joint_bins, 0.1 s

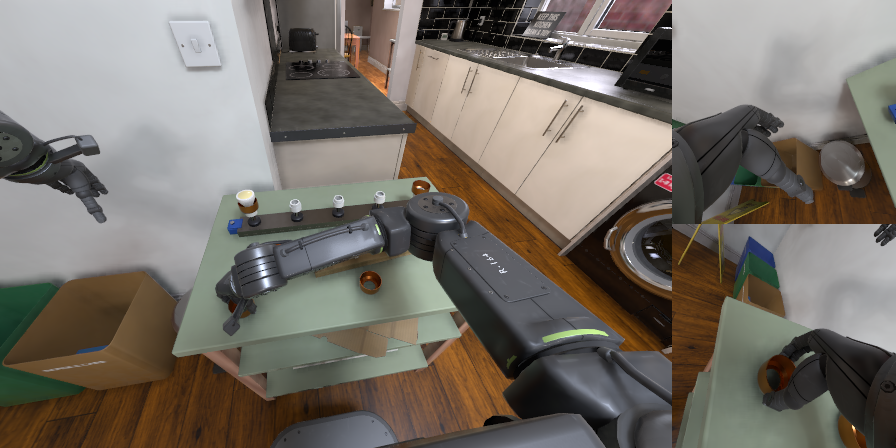R joints 80 7 -96 108 49 -62 54, 390 160 21, 0 0 -100, 57 82 0, 46, tips 13 9 105, 20 67 105, 5 67 105, -8 34 54, -18 33 49. L joints 142 66 -132 106 77 -75 66, 527 381 221, 0 0 -100, -88 -48 0, 81, tips 13 10 103, 18 -89 104, 3 -90 105, -11 -90 102, -24 -88 86. Torso joints 598. Base. Head -9 44. Camera 134 -10 492, 70 -11 -70, -15 -99 0

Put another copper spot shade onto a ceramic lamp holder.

129 128 129 129 130 127 127 98 128 128 128 128 128 128 128 128 128 128 128 128 128 128 128 128 128 128 128 128 128 128 255 128 128 128 128 128 128 128 128 128 128 128 128 128 128 128 128 128 128 128 128 128
